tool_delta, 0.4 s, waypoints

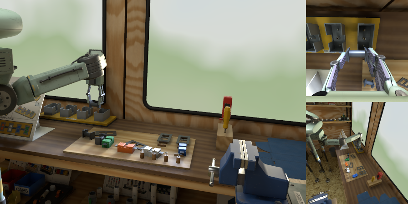R -302 398 1565, -1 100 -1, 97 1 -23, 56. Base. Camera 529, 1 24 97, 100 -4 0

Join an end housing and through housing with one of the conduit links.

R536476512499501501492 B500500500
